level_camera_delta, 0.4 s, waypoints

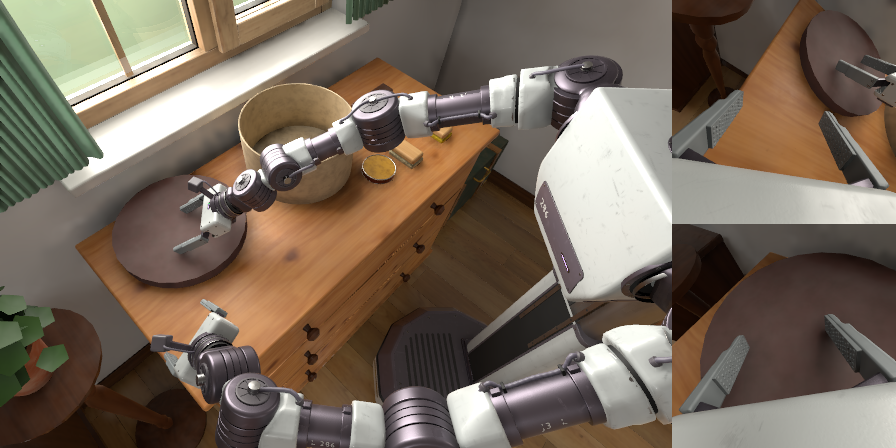R -318 801 498, -80 59 -7, -9 0 100, 104. L -240 756 237, -53 69 49, 48 -23 85, 104. Camera 847, 5 84 55, 100 -6 0

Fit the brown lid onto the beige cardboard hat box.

R529513453501500497501 L498502501500500500500
